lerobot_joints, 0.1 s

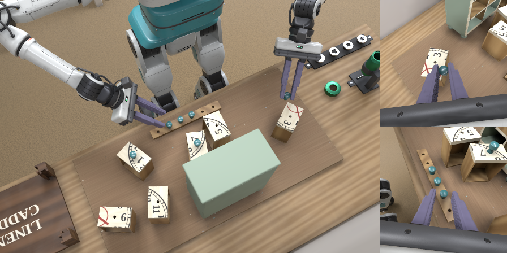R joints 32 93 -60 127 -70 29 -48, 375 -236 82, 35 62 -70, 87 -49 0, 35. L joints 45 51 -43 124 -125 72 24, 513 139 162, 56 -40 -73, -57 -82 1, 20. Torso joints 355. Base. Camera 888 -368 1147, -38 18 -91, 44 90 -1
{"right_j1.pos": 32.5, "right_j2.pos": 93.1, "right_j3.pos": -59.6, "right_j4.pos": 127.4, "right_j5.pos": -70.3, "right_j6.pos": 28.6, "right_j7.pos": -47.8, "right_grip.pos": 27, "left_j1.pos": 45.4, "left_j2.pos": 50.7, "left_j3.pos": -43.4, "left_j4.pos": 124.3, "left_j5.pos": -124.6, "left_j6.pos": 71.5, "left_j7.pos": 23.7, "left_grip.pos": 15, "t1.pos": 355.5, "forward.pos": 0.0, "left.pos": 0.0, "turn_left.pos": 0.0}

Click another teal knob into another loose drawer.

{"right_j1.pos": 32.5, "right_j2.pos": 93.2, "right_j3.pos": -59.6, "right_j4.pos": 127.5, "right_j5.pos": -70.2, "right_j6.pos": 28.8, "right_j7.pos": -47.8, "right_grip.pos": 27, "left_j1.pos": 45.9, "left_j2.pos": 51.5, "left_j3.pos": -42.7, "left_j4.pos": 121.0, "left_j5.pos": -122.6, "left_j6.pos": 70.0, "left_j7.pos": 20.2, "left_grip.pos": 0, "t1.pos": 355.4, "forward.pos": 0.1, "left.pos": 0.0, "turn_left.pos": 0.0}
